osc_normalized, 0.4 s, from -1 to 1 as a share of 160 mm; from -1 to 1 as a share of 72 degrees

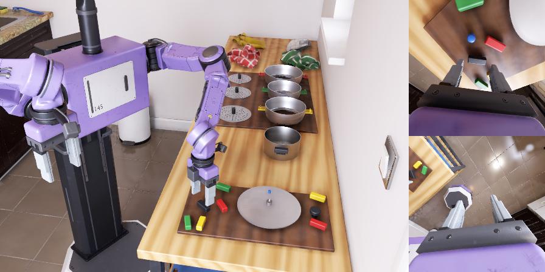R 483 -400 358, -1 0 -100, 8 -100 0, 60. L 538 -2 64, 1 0 -100, 98 -20 1, 60. Base. Camera 1181 -736 871, -56 64 -52, 75 66 0

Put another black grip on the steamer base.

[0.000, 0.000, 0.000, 0.000, 0.000, 0.000, -0.28, 0.005, 0.006, -0.188, 0.000, 0.000, 0.021, -0.28, 0.000, 0.000, 0.000]
